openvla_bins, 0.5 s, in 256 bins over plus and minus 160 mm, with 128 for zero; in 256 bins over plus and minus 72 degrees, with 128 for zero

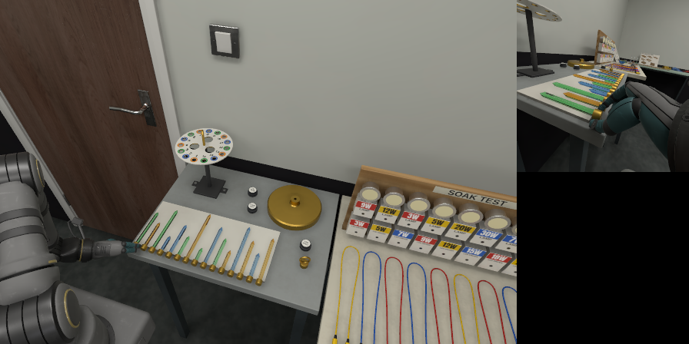R -377 221 964, 37 15 92, 93 2 -38, 11, tips 13 23 104, 12 56 105, 5 37 62. Base. Camera 847, 1 -72 -69

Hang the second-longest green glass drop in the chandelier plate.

128 128 128 128 128 128 0 128 134 127 129 123 127 128 128 128 128 128 128
